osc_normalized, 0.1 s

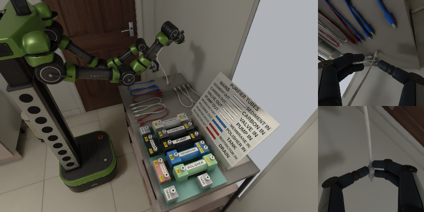R 842 -32 1270, 43 88 -22, -57 45 69, 6, tips 0 -12 127, 12 11 130, -12 12 130. L 724 32 961, 20 -57 -80, 67 67 -31, 26, tips 0 22 129, 12 -21 131, -12 -21 131. Base. Camera 277 -1088 1757, 28 66 -70, 93 -38 1

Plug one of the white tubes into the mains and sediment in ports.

[0.000, 0.000, 0.000, 0.000, 0.000, 0.000, 1.00, 0.000, 0.000, 0.000, 0.000, 0.000, 0.000, 0.000, 0.000, 0.000, 0.000, 0.000, 0.000, 0.000, 0.000, 0.000, 0.59, 0.000, 0.000, 0.000, 0.000, 0.000, 0.000, 0.000, 0.000, 0.000, 0.000, 0.000, 0.000]
